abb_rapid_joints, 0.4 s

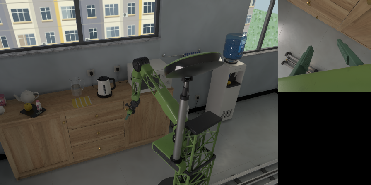R joints 0 55 120 -38 -18 9, 819 45 95, 33 19 -93, 50 -87 0, 75. Torso joints 685. Base. Camera -831 1111 1568, 69 -51 -51, -59 -81 1
MoveAbsJ [0.0,55.0,119.8,-38.1,-17.9,8.5], vmax, fine, tool0;
g_MoveTo 75.0;
Set_torso [684.9];
Set_base [0.0,0.0,0.0];

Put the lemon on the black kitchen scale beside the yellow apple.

MoveAbsJ [0.0,55.0,119.8,-37.9,-17.8,8.4], vmax, fine, tool0;
Set_base [-27.3,-106.9,-3.9];
